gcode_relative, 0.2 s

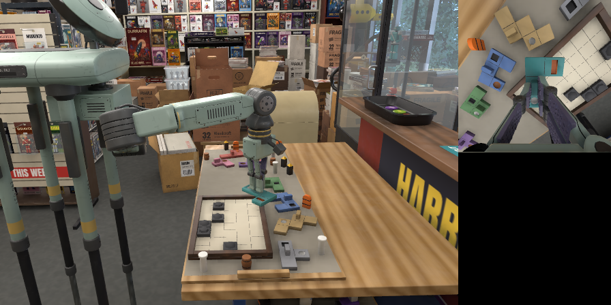R 652 -201 114, 0 1 -100, -72 -70 -1, 11. Base. Camera 565 -1132 550, 0 94 -34, 100 -1 -2

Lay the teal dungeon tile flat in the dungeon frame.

G91 G1 X-7.0 Y-58.3 Z-16.1 A-0.2 B0.0 C-18.4 S0.4
